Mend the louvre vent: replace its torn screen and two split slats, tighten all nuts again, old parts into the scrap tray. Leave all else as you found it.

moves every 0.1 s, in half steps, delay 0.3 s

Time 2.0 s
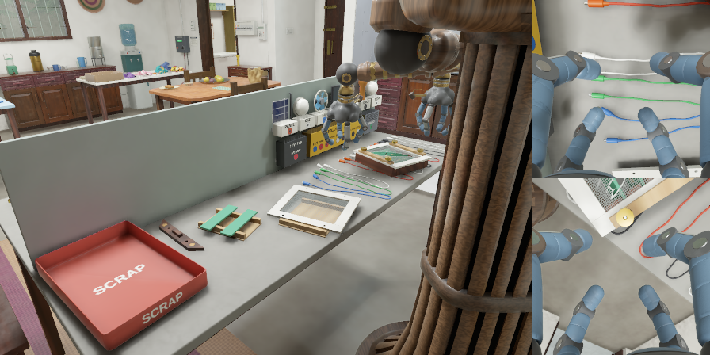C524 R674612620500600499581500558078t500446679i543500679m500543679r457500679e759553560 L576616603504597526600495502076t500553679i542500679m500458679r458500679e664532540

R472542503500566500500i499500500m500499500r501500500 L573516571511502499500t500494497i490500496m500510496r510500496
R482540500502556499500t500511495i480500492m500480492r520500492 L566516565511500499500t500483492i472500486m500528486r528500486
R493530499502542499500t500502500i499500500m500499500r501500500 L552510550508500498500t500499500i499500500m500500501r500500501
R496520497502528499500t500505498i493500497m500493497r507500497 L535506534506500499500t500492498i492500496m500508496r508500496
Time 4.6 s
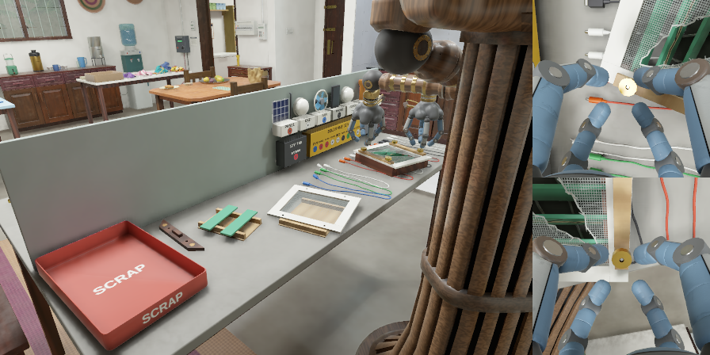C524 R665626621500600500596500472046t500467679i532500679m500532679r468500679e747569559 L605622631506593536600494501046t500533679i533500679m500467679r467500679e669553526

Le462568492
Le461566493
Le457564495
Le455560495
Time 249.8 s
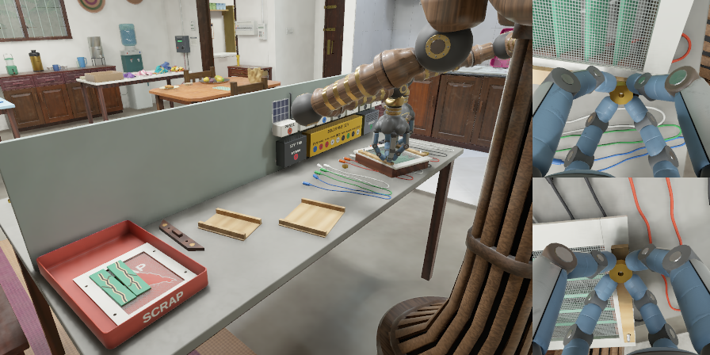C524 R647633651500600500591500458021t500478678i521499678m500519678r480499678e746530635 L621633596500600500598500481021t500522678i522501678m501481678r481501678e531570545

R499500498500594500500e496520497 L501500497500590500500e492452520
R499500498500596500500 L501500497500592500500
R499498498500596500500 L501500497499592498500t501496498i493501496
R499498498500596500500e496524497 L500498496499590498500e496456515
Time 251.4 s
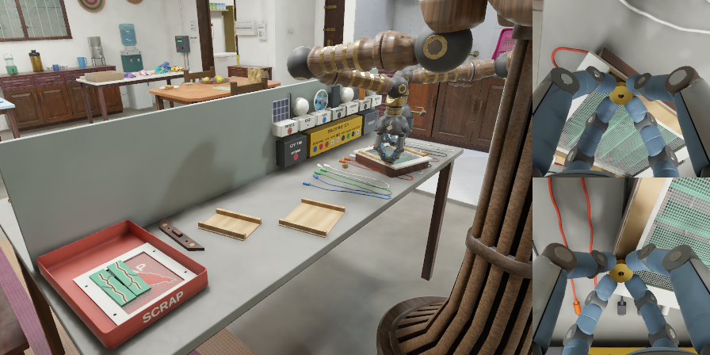C524 R647633651500600500400500508022t500478677i521499678m500520678r480500678e748549631 L622633597500600501404500472021t500521678i522500678m500481678r481501678e529533559

R499500498500600500500 L498498496500596500500
R499500498500600500500e492536488 L498498496500594500500
R501498497500600500500 L498498496500594500500e513472512
R501498497500598500500 L498498496500594500500
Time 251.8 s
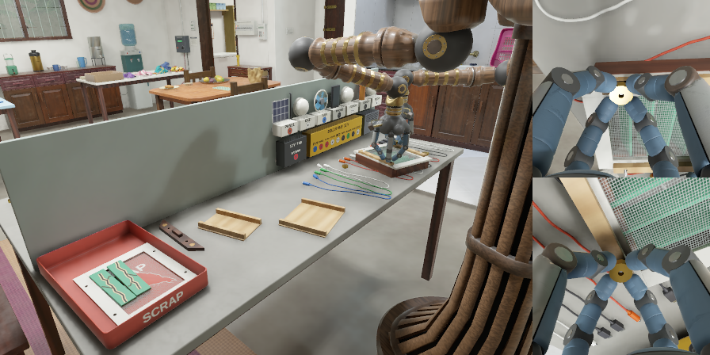C524 R647633651500600500433500574022t500478678i521499678m500519678r480499678e749557628 L622633596501600500410501543021t500521678i522501678m500481678r481500678e530526562

R501498497500598500500e489540483 L498498496500594500500e512474510
R499500498500600500500 L498498496500596500500
R498498496502600499500e484542481 L498498496500596500500e512476510
R500498496501600497500 L498498496502594499500
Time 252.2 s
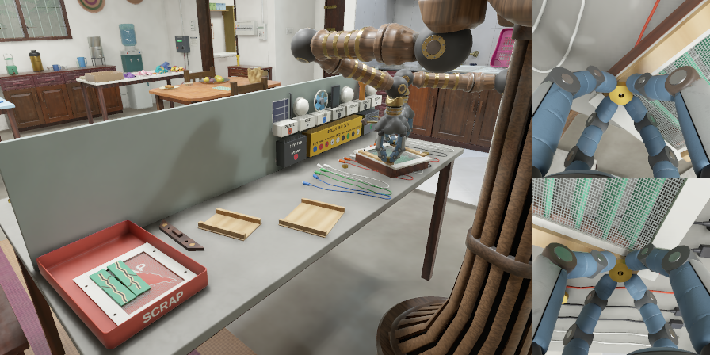C524 R647633651499600499501501600021t500478678i521499678m500519678r480499678e748566624 L622633596500600500460501592021t500522678i522501678m500481678r481501678e532520564

R500500496500598500500e481542480 L499498498502594499500e510478506
R498498496500598500500 L499498498500594500500
R498498496500590500500e481538480 L499498498500586500500
R498498496502580499500 L499498498500576500500
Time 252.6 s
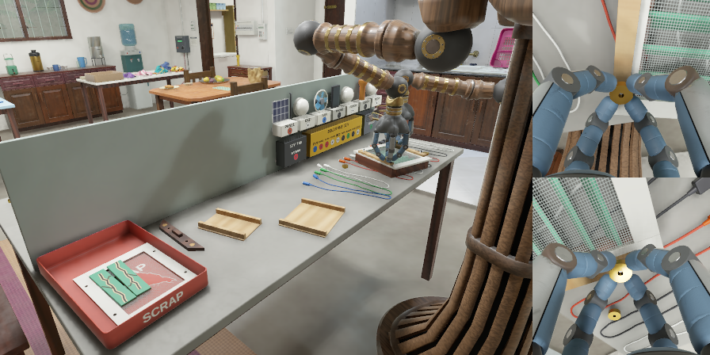C524 R647633651500600500570500572021t500478678i521499678m500519678r480499678e746575620 L621633596500600500530500595021t500522678i522501678m500481678r481501678e534514566

R498498496502562499500 L499498498500560500500e510486506
R498498496500544500500 L499498498500544500500
R499498498500524500500 L501498497502524499500
R499498498
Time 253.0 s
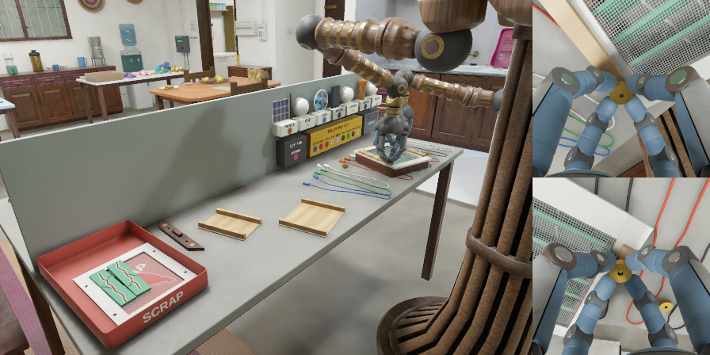C524 R647633651499600500599501512021t500478678i521499678m500519678r480499678e743584615 L621633596500600499582501557021t500522678i522501678m501481678r481500678e536510567

hold
R499498498502500499500
hold
Ri496500497m501495497r505500498 L499498498500500500500t501496499i495501498m500506497r506500497
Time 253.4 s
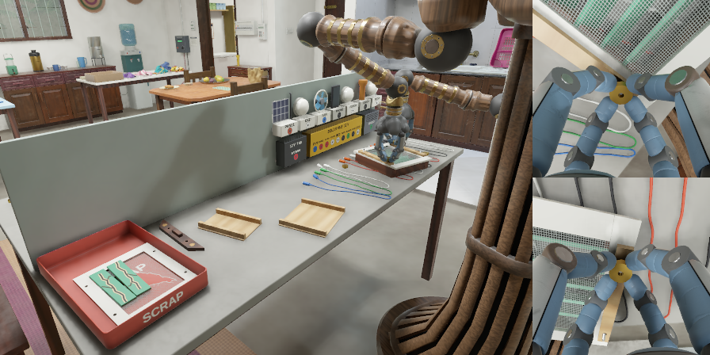C524 R647633651499600500600501490021t500478678i521500678m500519678r480499678e742587613 L621633596500600500592500539021t500522678i522501678m501481678r481500678e537508567

Rt500501499i498500499m500498499r502500499 Lt500499499i498500499m500502499r502500499
R499498498500498500500t500499500i501500500m500501500r499500500 L499500498500498500500t500501500i501500500m500499500r499500500
R499498498500496500500t500499500i501500500m500501500 Li501500500m500499500r499500500
R499498498500494500500t500498500i502500500m500502500r498500500 L499498498500494500500t500502500i502500500m500498500r498500500
R499496498500476500500t500497500i502500500m500502500r498500500e504482513 L499498498500476500500t500503500i502500500m500498500r498500500
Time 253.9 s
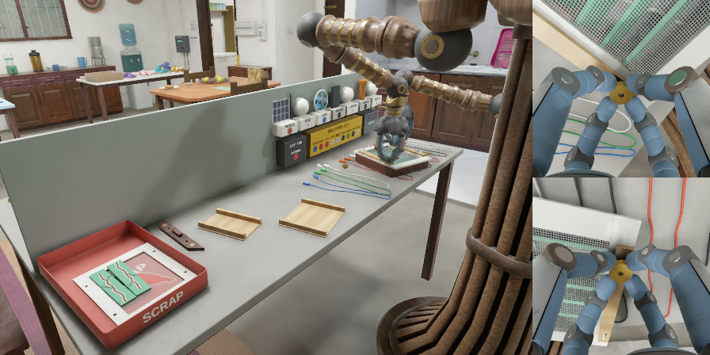C524 R647633651500600500600500490022t500478678i521500678m500520678r480499678e741587613 L621633596500600500592500539022t500522678i522501678m501481678r481501678e537508567

R499496498500454500500t500496500i504500500m500504500r496500500 L499498498500454500500t500505500i505500500m500494500r494500500
R499496498500430500500t500498500i505500500m500506500r495500500e512464523 L499498498500430500500t500503500m500493500r493500500e494514496
R498498496500414500500t500498500 L501498497500414500500t500502500i503499500
R499496498500406500500t500499501i503500501r497501501e509456527 L502498499500406500500
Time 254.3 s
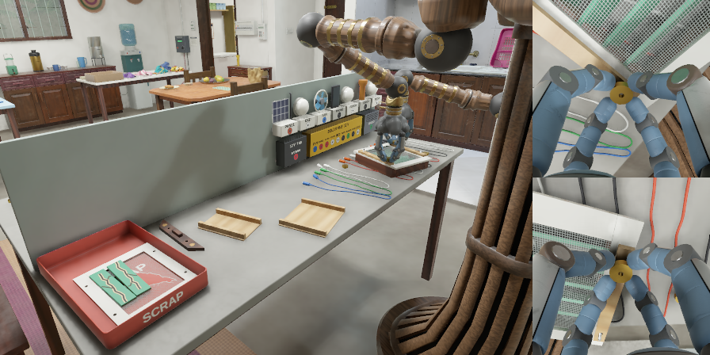C524 R647633651500600500600500499027t500475678i523500678m500522678r477499678e742585614 L621633596500600500588500547026t500525678i524501679m501479678r479501678e537509567

R499498498500404500500t500498501m500502501 L499498498500404500500
R499498498500404500500e508454525 L499498498500404500500e490524494
R499498498498406501500r499500500 L499500498501406502500
R499496498498406501500e504456522 L499500498501406502500e492526493
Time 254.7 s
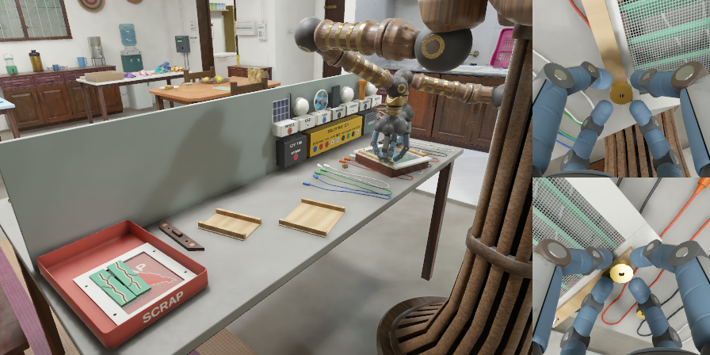C524 R647633651500600500582500557035t500473678i528500678m500527678r473499678e745577619 L621633596500600499545501589036t500528678i528500679m501472678r472501678e535513566

R499498498500404500500 L501500497500404500500
R501498497500404500500e501460520 L501498497500404500500e491526491
R500498496498404501500 L500500496500404500500
R499496498500404500500e499462516 L498498496500406500500
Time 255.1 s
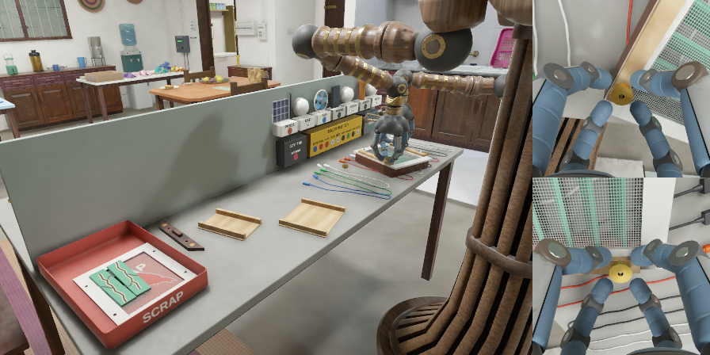C524 R647633651500600500524500597038t500471679i529500679m500528679r472500679e747568624 L621633596500600499475500597037t500528678i528500679m501472678r472501678e533518564

R499498498500406500500 L499498498500406500500
R499498498500406500500e495464516 L499500498501404502500e495530489
R499498498500404500500 L501500497500404500500
R499496498500404500500 L501498497500406500500e496530491
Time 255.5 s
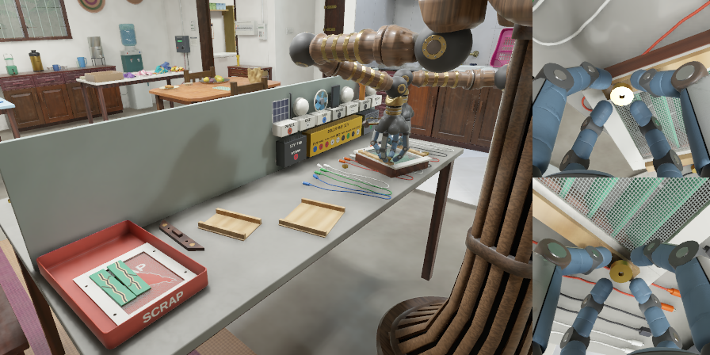C524 R647633651500600500453500588038t500471679i529500679m500528679r471500679e749559627 L621633596501600499417501556037t500528678i528500679m501472678r472501678e530524562

R500498496500404500500 L499500498500406500500
R499498498500404500500e493466513 L499500498501404502500
R501498497500406500500 L500498496500404500500
R500496500500406500500 L501498497500406500500e496536488
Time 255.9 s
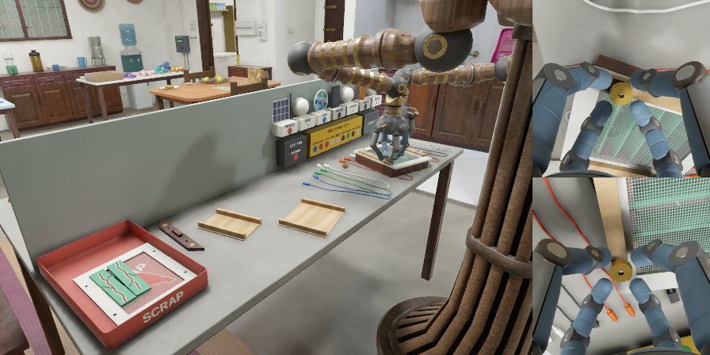C524 R647633651500600500406500535038t500471679i529500679m500528679r471500679e748552630 L621633596500600500401500487037t500528678i528500679m501472678r472501678e529531560

R499498498500404500500 L499500498500406500500
R499498498500404500500e489472510 L499500498500404500500e497538486
R501498497500404500500 L499500498501404502500
R500498496500404500500 L501498497501406502500
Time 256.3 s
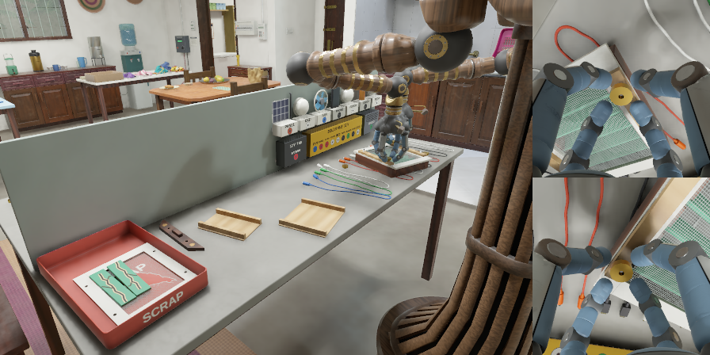C524 R647633651500600500406500465038t500471679i529500679m500528679r471500679e748545632 L621633596500600500434500425037t500528678i528500679m501472678r472501678e528539557

R498498496500406500500e490478507 L500500496500406500500e501542484
R499498498500406500500 L499498498502404499500
R499498498500404500500e492478506 L499498498503404501500e505544484
R499498498501404502500 L501500497500404500500
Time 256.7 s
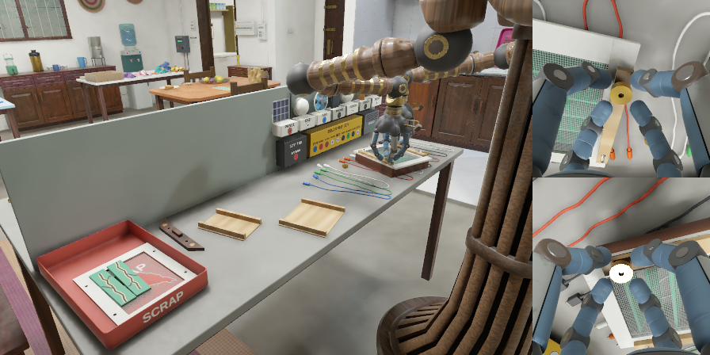C524 R647633651500600500454500411038t500471679i529500679m500528679r471500679e747539634 L621633596500600500501500400037t500528678i528500679m501472678r472501678e528548554

R501498497500404500500 L501500497500406500500e507546483
R501498497500404500500e489482505 L501500497500406500500
R499498498500406500500 L499498498501404502500
R499500498501406502500e491484504 L499500498501404502500e514552479
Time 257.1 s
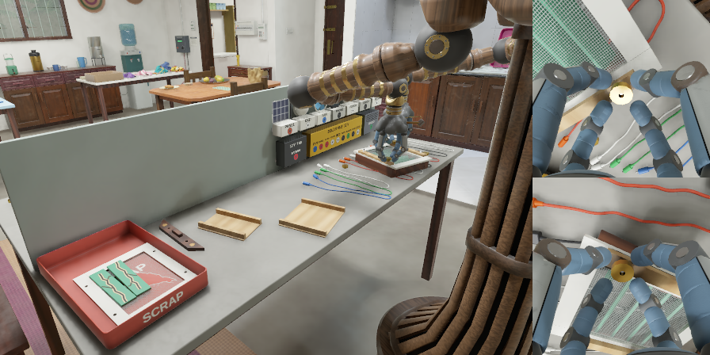C524 R647633651500600500524500403038t500471679i529500679m500528679r471500679e746534635 L621633596500600500567500426037t500528678i528500679m501472678r472501678e528558550

R501500497501416502500 L500502496500416500500
R501498497500432500500t500501500i499500500m500498500r501500500 L499502498500434500500e513536485
R498498496500456500500t500505500i495500500m500494500r505500500 L499500498501458502500t500496500i496500500m499504500r504499500
R499498498500482500500 L501498497501482502500
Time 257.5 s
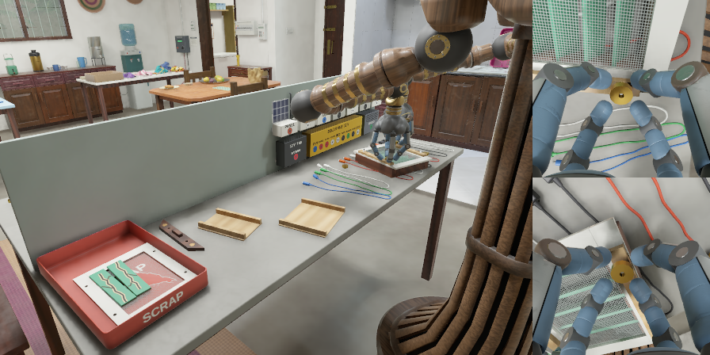C524 R647633651500600500582500443038t500471679i529500679m500528679r471500679e745530636 L621633596500600500599500489037t500528678i528500679m501472678r472501678e531569546

R501500497500496500500t500505500i495500500m500494500r505500500 Lt500496500i496500500m500504500r504500500
Rt500505500i495500500r505500500 L499500498502500499500t500496500i495500500m500504500r504500500
R499498498500510500500t500502499i496500498m500495498r504500498 L499500498502510499500t500496500m500504500r504500500
R499498498500526500500t500504497i493500496m500492495r507500496 L499498498500526500500t500501500i499500500m500501500r501500500
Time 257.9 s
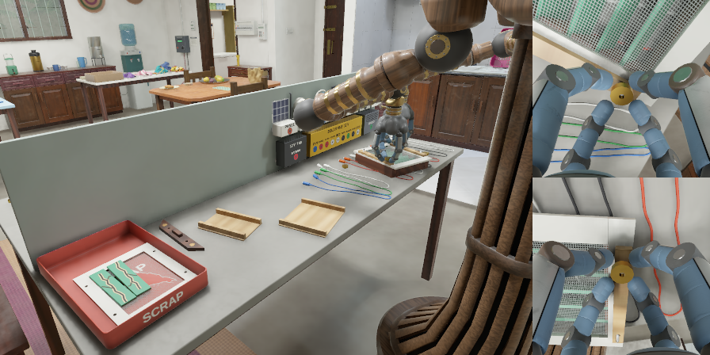C524 R647633651500600500597500475030t500475679i525500679m500524679r475500679e745528636 L621633596500600499597501523031t500525678i526500679m500474679r474500679e533574543

R499498498500548500500m500491495r507500496 L499498498500548500500t500498498i495500497m500504497r505500497e490468516
R499496498502566499500m500493496e496510500 L501498497500566500500t500496497i493500496m500506496r506500496
R499496498502580499500 L500498496500580500500t500495498m500507497r507500497
R499496498500590500500e499516498 L498498496500590500500m500506498e487452520
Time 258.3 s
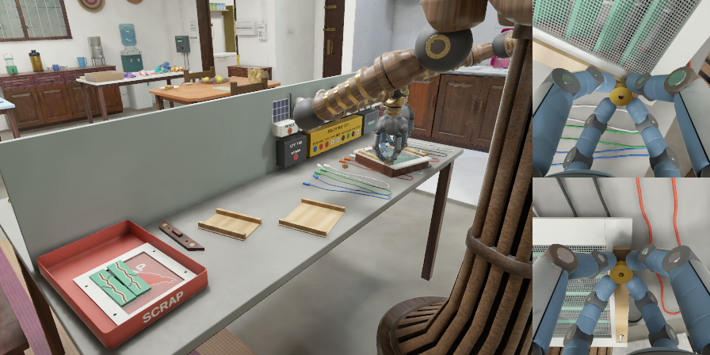C524 R647633651500600500594500467023t500478678i521500678m500521679r478500678e745529636 L621633596500600500599500515025t500522679i522500679m500478679r478500679e532573544

R499496498500596500500 L498498496500596500500m500505498
R499496498500596500500t500503499 L499496498499596498500i493500497e489450519
R499496498500596500500 L499498498499596498500
R501496497502596499500e498520496 L499498498500596500500e494452519
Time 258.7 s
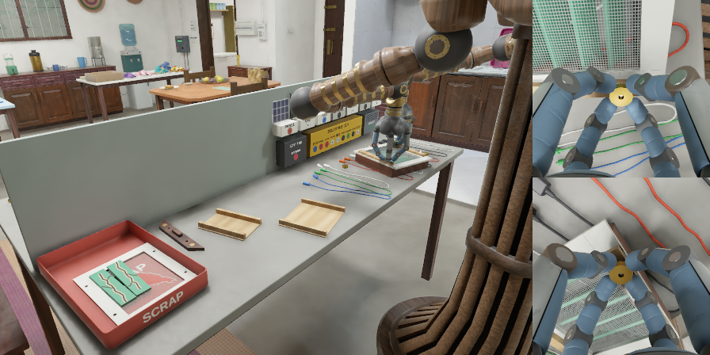C524 R647633651500600500561500421022t500479677i521500678m500521678r479500678e746532635 L621633596499600500591501458022t500521678i521500678m500479677r479500678e530564548

R500496496502596499500 L500496496500596500500
R499496498500596500500e498522496 L500498496500596500500e497454517
R499496498500596500500 L498498496500596500500
R499496498500596500500 L499498498500596500500e501456515
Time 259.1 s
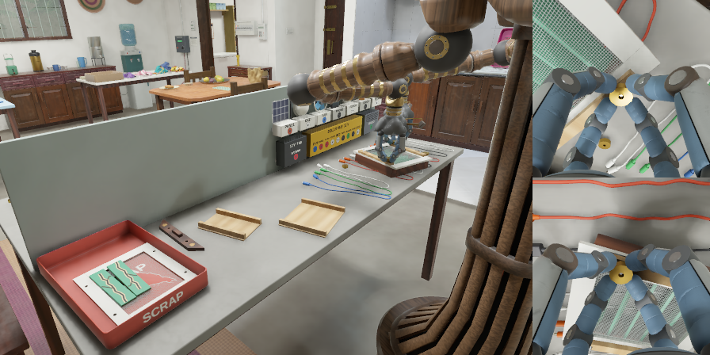C524 R647633651500600500492500400022t500479678i521500678m500521678r479500678e747537634 L621633597500600500539500408022t500521678i521500678m500479678r479500678e528553552

R499496498500596500500 L499498498499596498500
R499496498500596500500e497526495 L499496498500596500500
R501496497500596500500 L498498496500596500500
R501496497500596500500 L500498496500596500500e505458515
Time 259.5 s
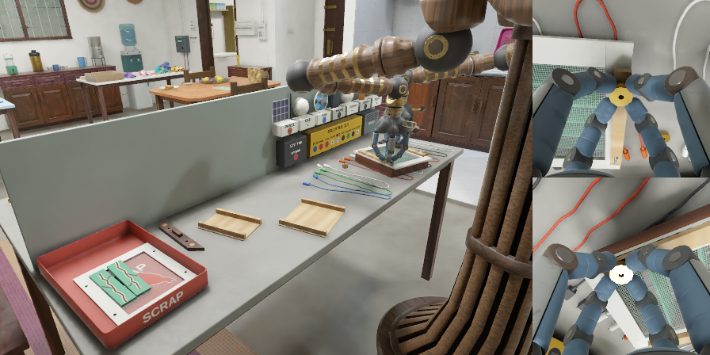C524 R647633651500600500428500431022t500479678i521500678m500521678r479500678e748542633 L621633596500600501468501405022t500521678i521500678m500479678r479500678e528543556

R501496497499596498500 L500496496500596500500i494500497r506501497
R499496498499596498500m499493497e495528494 L501498497500596500500
R498496496500596500500 L499498498500596500500
R498496496502596499500r505499497 L498496496500596500500e508466512
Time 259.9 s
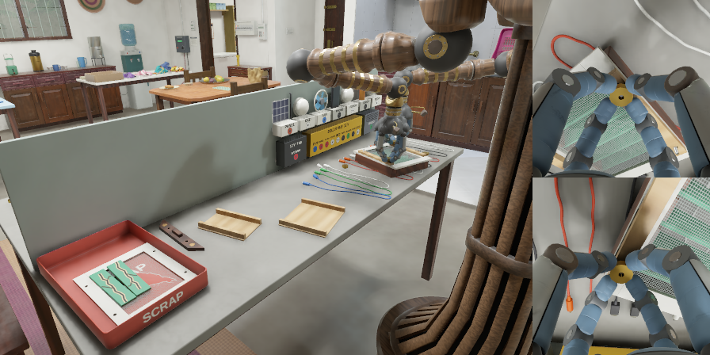C524 R647633651500600500400500497022t500479678i521500678m500521678r479500678e749548631 L621633596500600500413500451022t500521678i521500678m500479678r479500678e528534559

R499496498502596499500 L498496496500596500500
R501496497500596500500e495532489 L499498498500596500500
R501496497500596500500r505500498 L501498497500596500500
R498496496500596500500 L501496497500596500500e510470511
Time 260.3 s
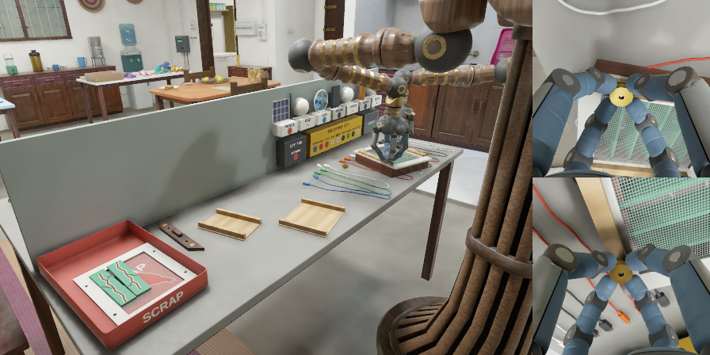C524 R647633651500600500423500564022t500479678i521499678m500520678r479500678e748555629 L621633596500600500402500521022t500521678i521500678m500479678r479500678e530527561

R498496496500596500500 L499496498500596500500
R499496498502596499500e490538485 L499498498500596500500e512472510
R501498497502596499500 L501498497500596500500
R498496496502596499500e488538484 L499496498502596499500e511474508
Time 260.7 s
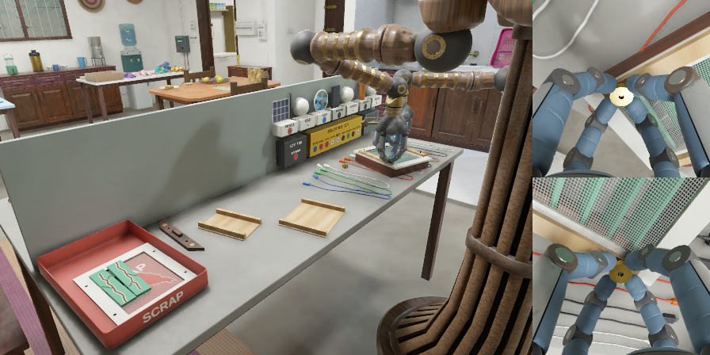C524 R647633651500600499486501599022t500478678i521499678m499520678r479499678e748563626 L621633596500600500441501581022t500521678i521500678m500479678r479500678e532521564

R498496496500596500500 L498496496502596499500
R498498496500596500500e484540481 L498496496500596500500
R500498496502594499500 L501498497500596500500
R500496496502588499500e481536480 L501498497500590500500e511480508
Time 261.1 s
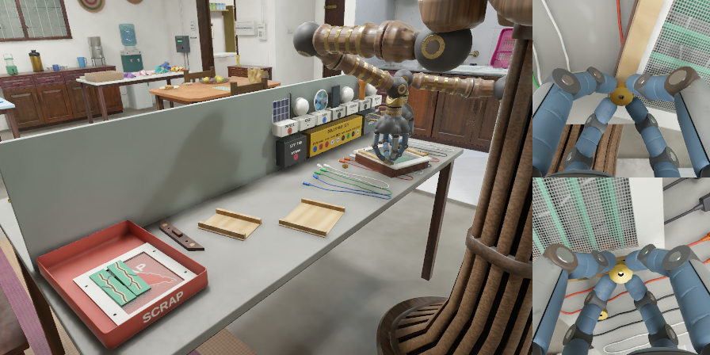C524 R647633651500600500555500583022t500478678i521499678m499520678r479499678e747572621 L621633596500600500510500599022t500521678i521500678m500479678r479500678e534515566

R501498497500580500500 L499496498500580500500
R499498498500564500500t500504498i496500498m501494497r505501497e482524487 L499496498500562500500
R498496496502546499500 L499496498500546500500
R498498496502524499500 L499498498500526500500
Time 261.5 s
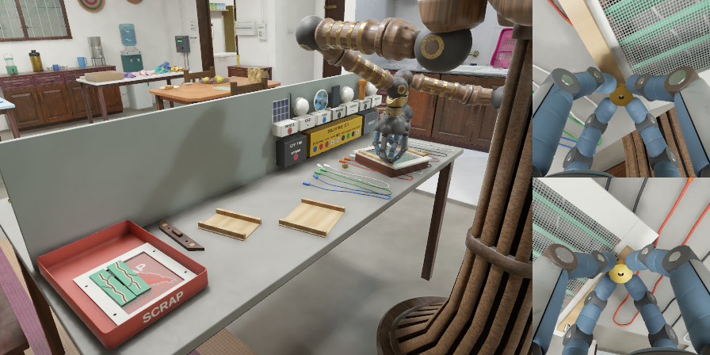C524 R647633651500600500596500528022t500478678i521499678m499520678r479499678e744581616 L621633596500600500573500568022t500521678i521500678m500479678r479500678e537510567

hold
R499496498m500494497
hold
hold
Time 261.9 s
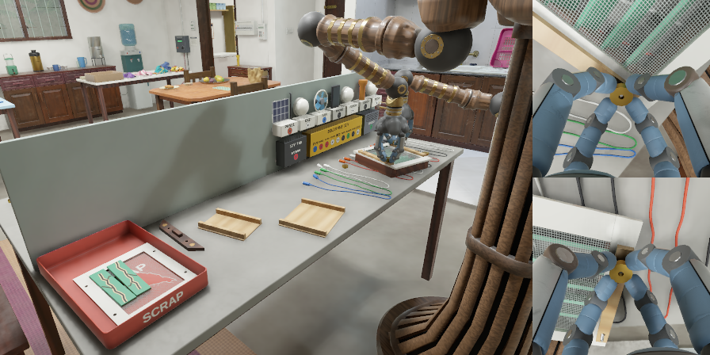C524 R647633651500600500600500492022t500479678i521499678m500520678r479500678e742586613 L621633596499600500592501538022t500521678i521500678m500479678r479500678e538508568

Li494499497r506499497
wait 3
Rt500502499i498500499m500497499r503500499 L500496496t500498499i497500498m500503499r503500498
R499496498500498500500t500501500i499500500m500499500r501500500 L500496496500498500500t500499500i499500500m500501500r501500500
R499494498t500499500i501500500m500501500r499500500 Lt500501500i501500500m500499500r499500500
R501494497500494500500t500498500i502500500m500501500r499500500 L499496498500494500500t500502500i501500500m500498500r498500500
R501494497500474500500t500497499i503500499m500502499r498500499 L499496498500474500500t500502500i502500500r498500500
R499496498500450500500t500497500i503500500m500503500r497500500e507472519 L498496496500450500500t500503500i503500500m500497500r497500500e496508496
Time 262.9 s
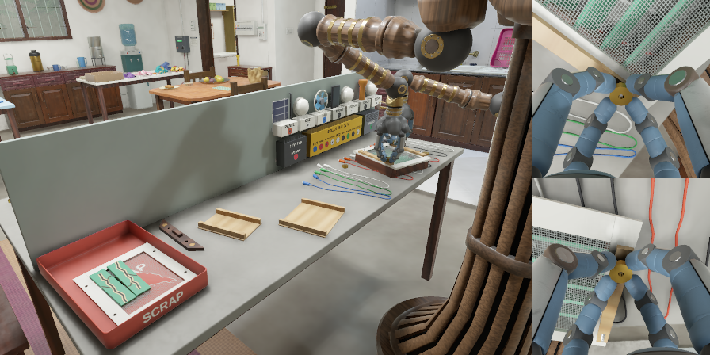C524 R647633651500600500600500492023t500478678i521499678m500521679r478500678e742586614 L621633596499600500592501539023t500521678i522500678m500479678r479500678e538508568

R499498498500428500500t500496500i504500500m500506500r496500500 L498498496500428500500t500504500i505500500m500496500r495500500
R499498498500412500500t500497501i504500501r496500501e512458528 L499498498500412500500t500504500m500496500e490520494
R499498498500406500500m500504500r497500501 L499500498502406499500i503500500
R499496498500406500500t500499500i502501501e510456524 L499498498502404499500m500498501r498500501e489522492
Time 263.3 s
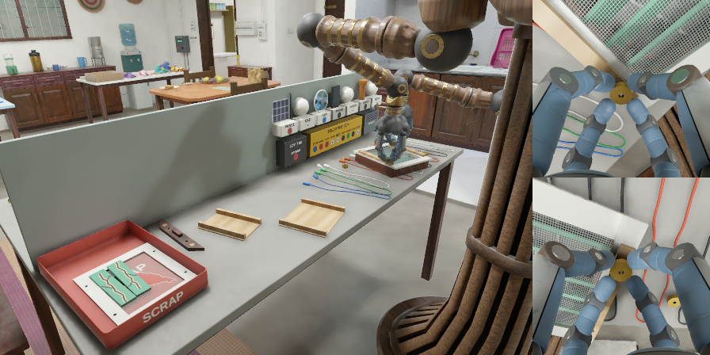C524 R647632651500600500599500512028t500475678i524499677m500523678r476500678e743583615 L621633596500600499583501556028t500524678i524500678m500476678r476500678e537509567

R499498498500406500500t500499500r498500500 L500498496500404500500m500498501
R501498497500404500500e506456521 L500498496500404500500
R501498497500404500500i501500500 L499500498500404500500i501500500
R499496498498404501500e504458521 L499500498500406500500t500501501e493526495
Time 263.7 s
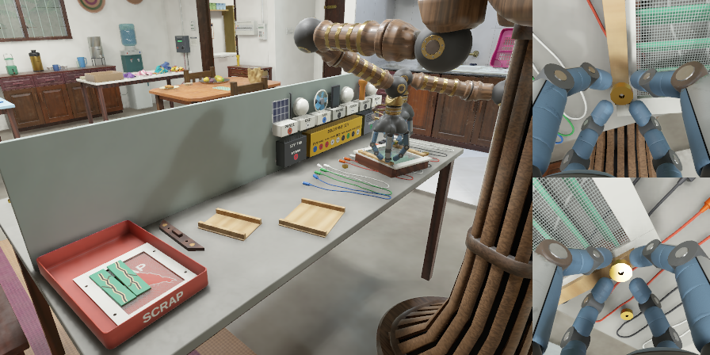C524 R647632652500600500569500573036t500472679i527499678m500528679r473500679e746574621 L621633597500600500528500596036t500528678i528500678m500473678r472500678e535513566

R499498498498406501500 L501500497500406500500
R499498498500406500500e500460518 L501498497500404500500e493526495
R498498496500404500500 L500498496500404500500
R499496498500404500500 L498498496500404500500
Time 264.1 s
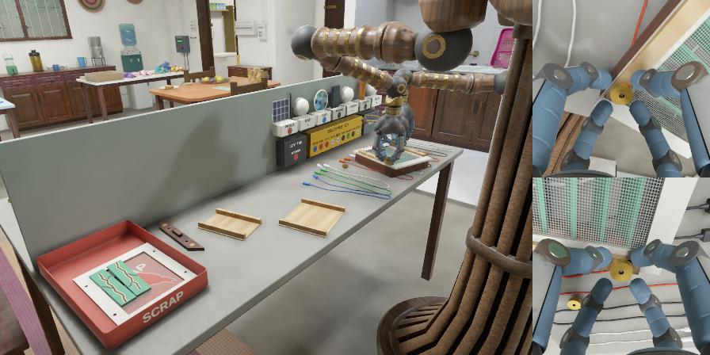C524 R647633651500600500503500600037t500472679i528500679m500528679r471500679e748565625 L621633596501600500457500590037t500528679i528500678m500472679r471500679e532518564

R499496498500406500500e496464515 L499500498500404500500e495532489
R501498497500406500500 L499500498500406500500
R499498498500404500500 L501498497500406500500e493530490
R499498498500404500500 L501498497500404500500
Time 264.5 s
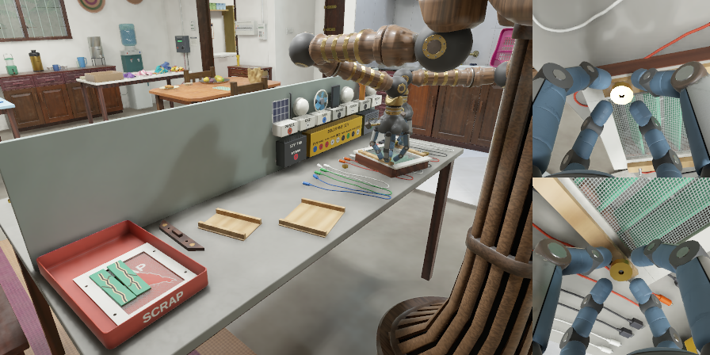C524 R647632652500600500436500577037t500472679i529500679m500528679r471500679e748557628 L621633596501600500408501539038t500529679i529500678m500471679r471500679e530525561

R499496498500404500500e493468513 L499500498500404500500e496534488
R501498497500406500500 L499500498500404500500
R501498497500406500500e491474509 L501498497500406500500
R500498496500404500500 L500500496500406500500
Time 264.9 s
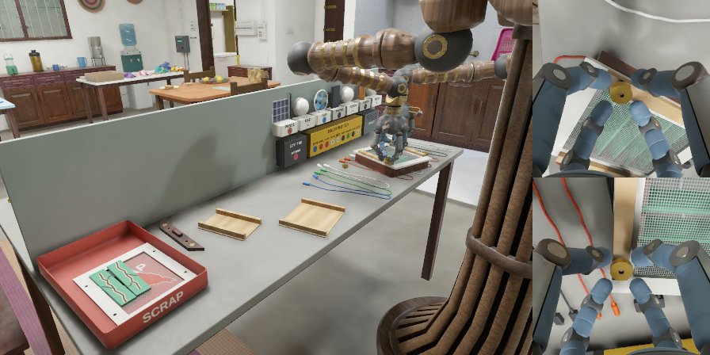C524 R647632652500600500401500515037t500472679i529500679m500528679r471500679e748549631 L621633596500600500405501468038t500529679i529500678m500471679r471500679e528532559

R499498498500404500500e491472509 L499500498500404500500e498538487
R499498498500404500500 L499500498500404500500
R499498498500406500500 L499498498500404500500e501536488
R499498498500406500500 L501498497500404500500
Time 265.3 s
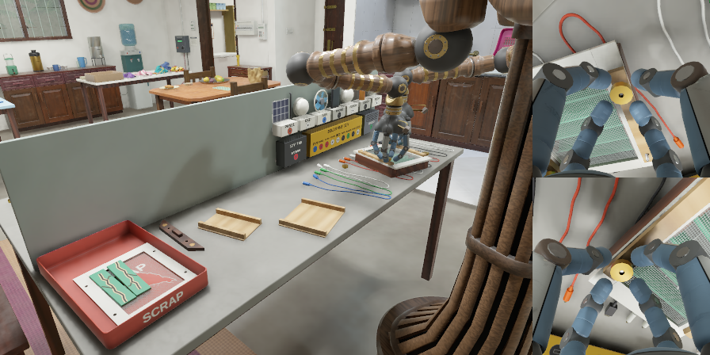C524 R647632651500600500416500446037t500471679i529500679m500528679r471500679e748543633 L621633596500600500450500413038t500529679i529500678m500471679r471500679e527540556

R501498497500404500500e490476507 L501498497500406500500
R500498496500404500500 L499500498501406502500
R499496498501404502500 L498500496501404502500e505546484
R499498498500406500500 L500498496500404500500
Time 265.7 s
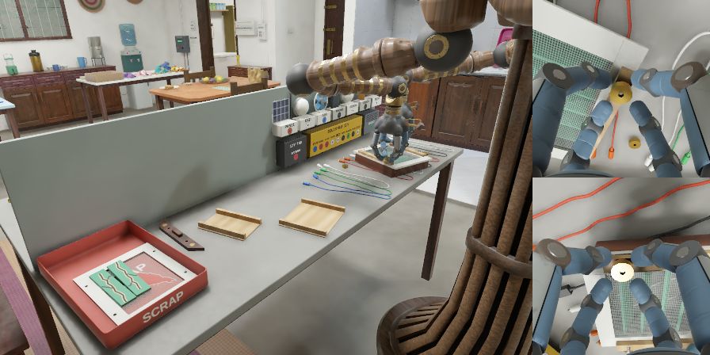C524 R647633652500600500473500404037t500471679i529500679m500528679r471500679e747538634 L621633596500600500521500402038t500529679i529500678m500471679r471500679e527548554

R501498497500406500500e489480505 L501498497500406500500e509546482
R501498497500404500500 L499500498500404500500
R499498498501406502500 L499502498501406502500e511548481
R499500498500418500500 L501502497501418502500
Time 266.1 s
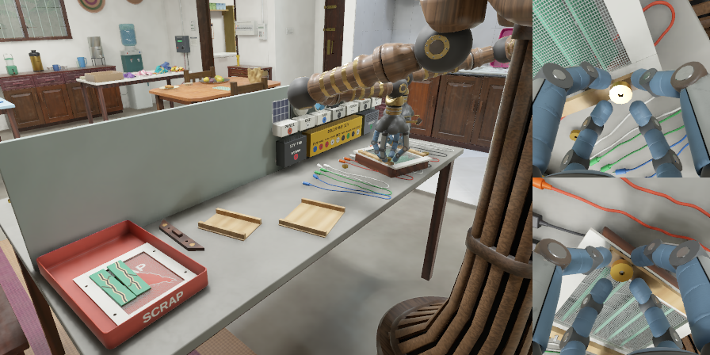C524 R647632652500600500543500410037t500471679i529500679m500528679r471500679e746533635 L621633596500600500580500440038t500529679i529500678m500471679r471500679e528559550

R501500497500434500500t500501500i499500500m500499500r501500500e488492504 L501500497501434502500t500497500i499500501m500502500r502500500
R499500498500460500500t500504500i496500500m500496500r504500500 L499500498500460500500t500494500i496500501m500505500r505500500
R498498496500484500500t500504500 L499500498502484499500t500494500i495500500m500505500r505500500
R499498498500496500500t500504500i496500500m500495500r505500500 Lt500494500i494500500m500505500r506500500
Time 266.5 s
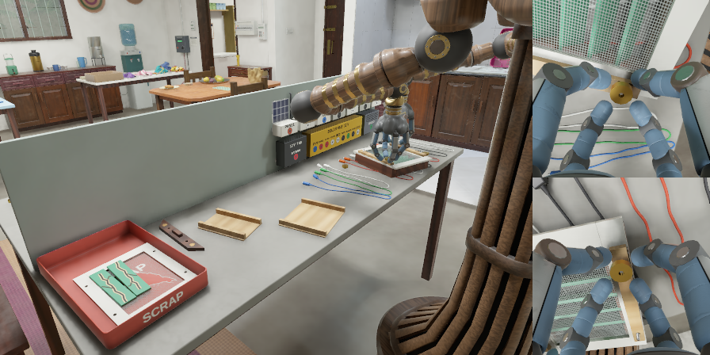C524 R647633652500600500591500458037t500472679i529500679m500528679r471500679e745529636 L621633596500600499600500505038t500529679i529500678m500471679r471500679e531569546

R501498497t500504500i495500500m500495500r505500500 L501498497501500502500t500498499i498500499m500501499r502500499
R501498497500512500500t500504500m500495500r505500500 L501498497500512500500t500496497i495500497m500505497r505500497
R499498498500528500500t500501500i498500499m500498499r502500499 L499500498500528500500t500494497i493500496m500507496r507500496e494480510
R499498498500550500500t500504497i495500496m500494496r506500496 L498500496500550500500
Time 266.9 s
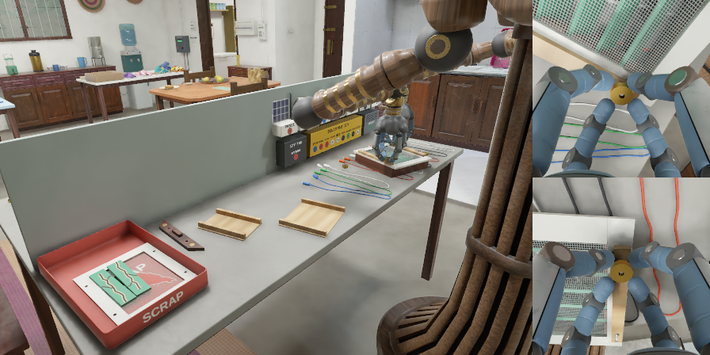C524 R647633652500600500597500476029t500476679i525500679m500525679r475500679e744528636 L621633596500600500597500524027t500523680i524500679m500476679r476500679e532573544

R499498498500568500500i494500496m500493496r507500496e499512498 L499498498500568500500e488460517
R499498498502582499500t500506497i493500497m500492496r509500496 L499498498500582500500
R499496498502590499500t500505498i494500498r508500497 L498498496500592500500e487450520
R501496497500594500500e501520497 L498498496500596500500
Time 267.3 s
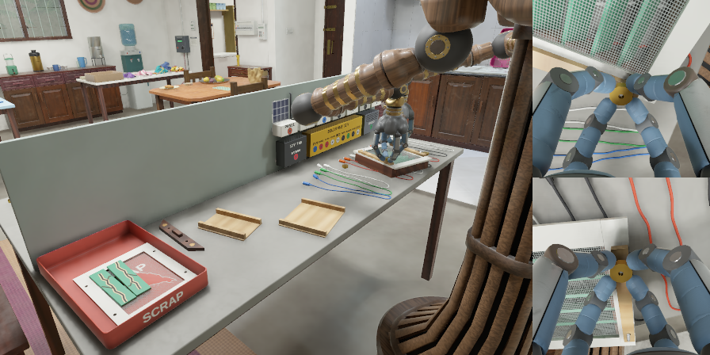C524 R647633652500600500590500456024t500478679i522500678m500522679r478500679e745530636 L621633596500600500600500503023t500521679i522500678m500478678r479500678e531569546

R501498497500596500500 L499498498500596500500
R499498498502598499500e498522496 L499498498500596500500e493452517
R499496498502596499500 L498498496500596500500
R499498498500596500500e498522496 L501498497500596500500e497454517
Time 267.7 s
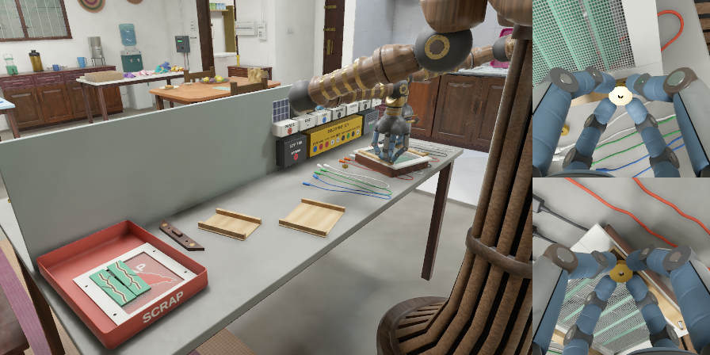C524 R647633652500600500544500410023t500479678i521500678m500521678r478500679e746533635 L621633596499600500580501440023t500521679i522499678m500478678r479500678e528558550

R499498498500596500500 L501498497499596498500
R499496498500596500500 L501498497499596498500e498456514
R500498496500596500500 L498498496500596500500
R500498496500596500500e496526496 L499498498500596500500
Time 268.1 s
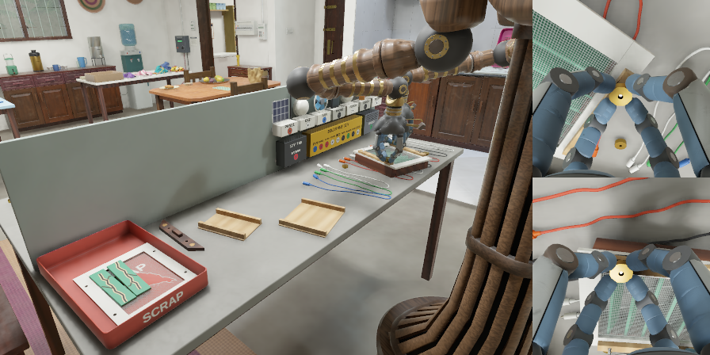C524 R647633652500600500473500404023t500479678i521500678m500522678r479500679e747538634 L621633596499600501520501402023t500521679i522499678m500478678r479500678e528548554

R501496497500596500500 L501498497500596500500
R499496498500596500500e497526495 L501498497500596500500e505462515
R499498498500596500500 L500498496500596500500
R499498498500596500500 L498498496500596500500
